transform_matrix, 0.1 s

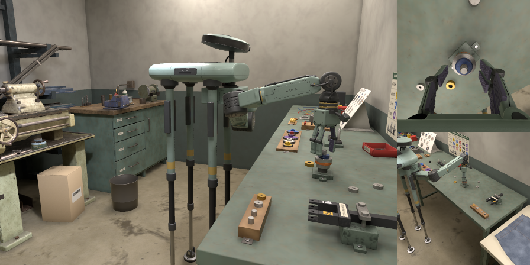R 612 -366 965, 0 0 -100, -68 -73 0, 67. Base. Camera 560 -1507 1241, -36 91 -20, 93 36 0
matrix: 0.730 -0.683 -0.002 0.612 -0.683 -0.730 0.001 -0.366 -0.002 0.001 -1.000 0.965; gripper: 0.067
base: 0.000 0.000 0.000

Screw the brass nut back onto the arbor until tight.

matrix: 0.748 -0.664 -0.002 0.602 -0.664 -0.748 0.001 -0.344 -0.002 0.001 -1.000 0.993; gripper: 0.051
